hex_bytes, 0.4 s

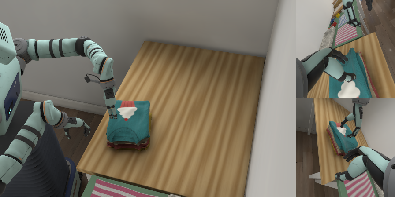R -354 1053 834, -10 99 -3, 93 10 35, 49, tips 13 9 104, 18 70 105, 4 70 105. L -231 1068 963, -3 99 10, -28 -10 96, 45, tips 13 -11 104, 18 -68 105, 4 -68 105. Base. Camera 1211, -5 72 69, 100 7 0

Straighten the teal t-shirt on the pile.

8008008008008008006518008008008008008008008008008517C98D79137C2A4B7B07F48178027F57F2800801811801800800800
